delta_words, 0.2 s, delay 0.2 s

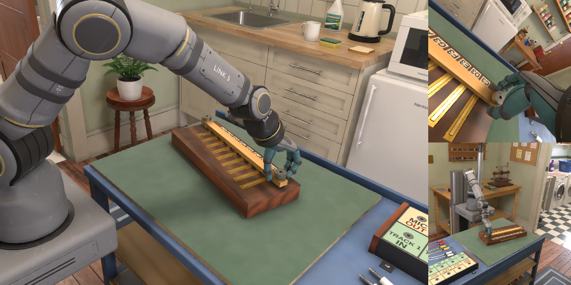R 164 454 670, -2 100 -3, 90 3 43, 35, tips 12 16 104, 20 63 105, 6 63 105. Base. Camera 540, 2 49 87, 100 -5 0

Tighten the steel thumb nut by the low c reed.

R right 5 up 8 near 1 tipaway 2 ccw 57 close 6t501504500i500496500m500495500 B500500500
